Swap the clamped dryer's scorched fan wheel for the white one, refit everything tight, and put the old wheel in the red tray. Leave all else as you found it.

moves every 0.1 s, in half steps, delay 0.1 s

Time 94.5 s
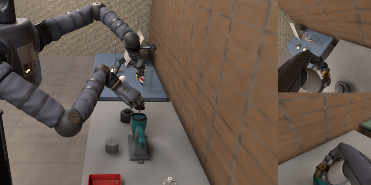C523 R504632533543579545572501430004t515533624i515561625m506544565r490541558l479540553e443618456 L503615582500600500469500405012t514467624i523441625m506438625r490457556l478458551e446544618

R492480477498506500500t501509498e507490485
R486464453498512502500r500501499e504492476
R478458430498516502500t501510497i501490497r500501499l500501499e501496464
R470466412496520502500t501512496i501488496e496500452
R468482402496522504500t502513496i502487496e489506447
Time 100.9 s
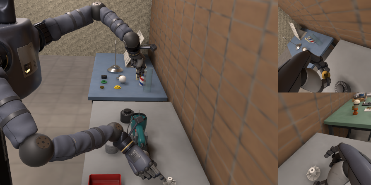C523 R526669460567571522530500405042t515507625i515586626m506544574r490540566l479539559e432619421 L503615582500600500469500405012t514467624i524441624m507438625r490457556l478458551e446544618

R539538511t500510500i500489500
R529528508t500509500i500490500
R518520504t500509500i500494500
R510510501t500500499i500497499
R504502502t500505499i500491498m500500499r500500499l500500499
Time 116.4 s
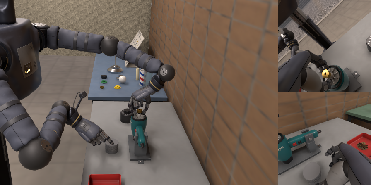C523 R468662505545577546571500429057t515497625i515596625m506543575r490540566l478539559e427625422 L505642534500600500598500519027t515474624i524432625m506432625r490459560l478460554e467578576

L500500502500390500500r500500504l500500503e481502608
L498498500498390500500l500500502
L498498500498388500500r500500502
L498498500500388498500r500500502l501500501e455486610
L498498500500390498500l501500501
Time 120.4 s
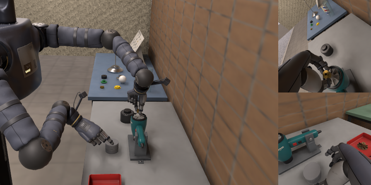C523 R468662506545577546571500429057t515497625i515596625m506543575r490540566l478539559e427625422 L504641534500600500517500401016t515469624i524438625m506438625r490460566l478461559e468569572

L500500500500576500500t503473489i497514495m499513494e497472534
L500500500500598500500i497515495r500500497l501499497
L502498500500608500500t502477491m500510495r500500497e491460557
L502498500500610500500t503474489i498517494m500511495l501499498
L502500500500612500500t503471487i498518493m500513494r500500497l500500498e480462574
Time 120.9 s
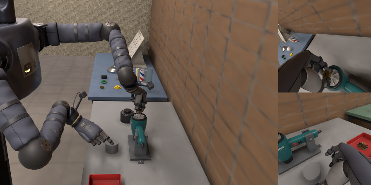C523 R467662506545577546571500429057t515497625i515596625m506543575r490540566l478539559e427625422 L504641534500600500436500423012t515467624i523439625m506440624r490460561l479460555e466561585

L502500500500612500500t504469486i497518493l500500498
L502500498500610500500m500513494r500499497l500500498
L502500498498610500500l500499498e463482585
L502500498498612502500t504473488i498516494m500511495r500499498
L500500496500608500500t503476491i498514495m500509496r500499498l500499499e467482557
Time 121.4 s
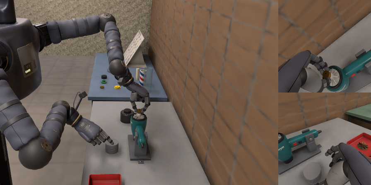C523 R468662506545577545571500429057t515497625i515596625m506543575r490540566l478539559e427625422 L504641535499600500401499515012t515467624i523439625m506441624r490459557l478459552e457555606

L500500496500586500500t503474489i498515494m499510495l500499499
L500500496500562500500t504472488i497516494m499512495r500499499
L498500496498548500500t503476491i498514495m499510496r500498499
L498500496498546502500t503475490e500460480
L498502496500544502500m500510495
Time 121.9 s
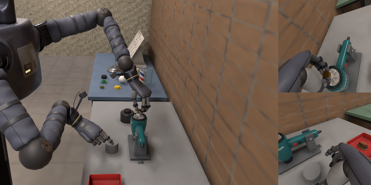C523 R468662506545577545571500429057t515497625i515596625m506543575r490540566l478539559e427625422 L504641535500600500427500568012t515467624i524439625m505441625r490457556l478458551e454548609

L500500496500540500500t503476490
L500500496500536498500
L498500496500534500500e495568541
L498500496500534502500t504474490
L498500496500534502500e495574531
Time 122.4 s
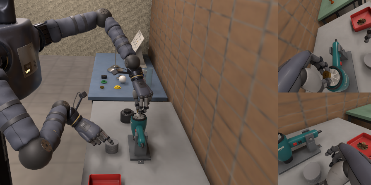C523 R468662506545577545571500429057t515497625i515596625m506543575r490540566l478539559e427625422 L505641535500600500453500588012t515468624i524440625m506441624r490457555l478458551e453555612

L498500496500534500500t503477491i498512495m500508496
L498500498500544500500t503473489i497514495m500509496
L498500498500564500500
L498500496500580502500t504472488i497515494m499510495
L498500496500592502500t503475490i498514495m499509496e531538445
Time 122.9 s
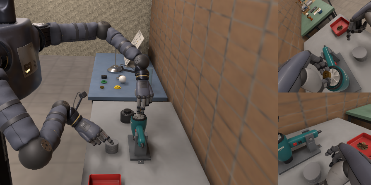C523 R468662506545577545571500429057t515497625i515596625m506543575r490540566l478539559e427625422 L505641534500600501501499600012t515468624i523440625m506441624r490457555l478458551e455571612

L496500498500604500500t503473489i498515494
L496500498500612500500m500509496e540520406
L498500498500614500500
L498500498502614500500
L496500498502612500500e528498383
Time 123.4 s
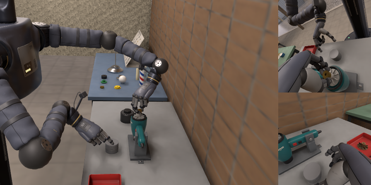C523 R468662506545577545571500429057t515497625i515596625m506543575r490540566l478539559e426625422 L505641534501600499584500554012t515468624i525440625m505442624r490457555l478458551e465576588

L498500498502612500500
L498500498504612500500
L498500498504596500500
L498500500502576500500e501484460
L498500500502546498500t502474490i497514495m500507497
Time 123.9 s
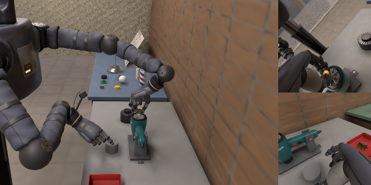C523 R468662506545577545571500429057t515497625i515596625m506543575r490540566l478539559e427625422 L505641534499600499595500468012t516468624i525440625m505442624r490457555l478458551e468574568

hold
hold
Lt501478492i497512495m500506497
L498500500502498500500t500491498i499505499m500503499
L498500500502492500500t500501500i500499500m500499500
L498500500502482498500t500501500i500498500m500498500
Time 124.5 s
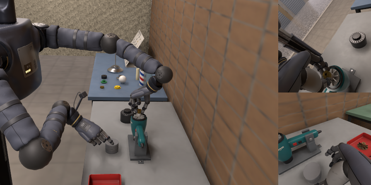C523 R468662506545577545571500429057t515497625i515596625m506543575r490540566l478539559e427625422 L504641534499600499593500462013t516469624i525439625m505442624r490457555l478458551e468574567

L500500502502462498500t500502500i500497500m500497500
L500500502502440500500t500503499i500496500m500496500
L500500502500418500500t500505500i500495500m500493501r500502504l500501503
L500500504500400500500t499504500m501494501r500501503e493502579
L502500504500392500500t499502500i499497500r500502506l501502506
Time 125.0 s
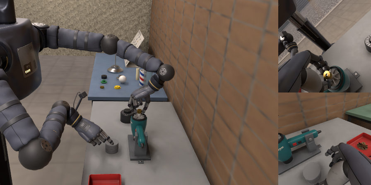C523 R468662505545577546571500429057t515497625i515596625m506543575r490540566l478539559e427625422 L504641534500600500599500513025t516474624i525434625m505435625r490458558l478459552e467576578

L500500502500390500500t499500500i499499500m501498500l500501503
L500500500500388498500l500500503e472494615
L500498500500388498500m500499500r500500502l500500502
L500498502500390500500r500500502e455476604
L498498502498392498500r500500502
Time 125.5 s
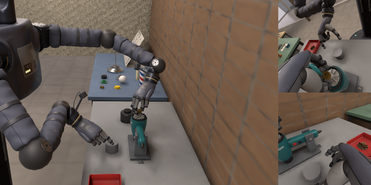C523 R468662506545577546571500429057t515497625i515596625m506543575r490540566l478539559e427625422 L505642534500600501541499591028t515475624i524432625m506432625r490459563l478460558e459573605

L498498500498402498500r500500502l501500501
L498500498500416498500e475450538
L500500498500426498500r500500501
L500500498500440500500l500501501e496436498
L500498498498452500500e502430482
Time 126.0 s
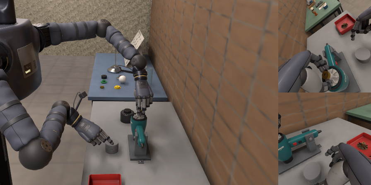C523 R468662506545577545571500429057t515497625i515596625m506544575r490540566l478539559e427625422 L504641534500600501463499593028t515475624i524432625m506432625r490460565l479460559e453560614

L500500500500456500500
L498500502500456500500e504452476
L498498498500456500500e500494498
L498502498500448502500e496540522
L502500502500436500500e498570524
